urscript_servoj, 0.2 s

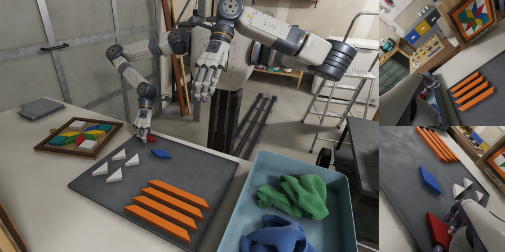R joints 50 68 -86 132 24 -53 60, 409 -202 11, 0 0 -100, 93 37 0, 30, tips 16 15 107, 16 78 108, 6 43 74, -9 40 66, -21 39 59. L joints 102 38 -73 112 72 -98 70, 525 113 359, 0 0 -100, -100 0 0, 96, tips 15 12 123, 21 -106 124, 4 -106 125, -13 -107 122, -28 -104 102. Torso joints 686. Base. Camera 1102 347 608, -77 -37 -52, -45 89 3
servoj([0.8812, 1.1851, -1.5038, 2.2970, 0.4168, -0.9248, 1.0552]) # right
rq_move(175) # right
set_thumb([0.016, 0.015, 0.107]) # right
set_index([0.016, 0.078, 0.108]) # right
set_middle([0.006, 0.043, 0.074]) # right
set_ring([-0.009, 0.040, 0.066]) # right
set_little([-0.021, 0.039, 0.059]) # right
servoj([1.7721, 0.6651, -1.2732, 1.9597, 1.2544, -1.7092, 1.2205]) # left
rq_move(0) # left
set_thumb([0.015, 0.012, 0.123]) # left
set_index([0.021, -0.106, 0.124]) # left
set_middle([0.004, -0.106, 0.125]) # left
set_ring([-0.013, -0.107, 0.122]) # left
set_little([-0.028, -0.104, 0.102]) # left
set_torso([0.686])
set_base([0.000, 0.000, 0.0000])

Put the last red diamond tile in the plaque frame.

servoj([0.8811, 1.1855, -1.5035, 2.2982, 0.4164, -0.9256, 1.0559]) # right
rq_move(196) # right
set_thumb([0.017, 0.024, 0.106]) # right
set_index([0.017, 0.069, 0.108]) # right
set_middle([0.006, 0.044, 0.074]) # right
set_ring([-0.010, 0.041, 0.066]) # right
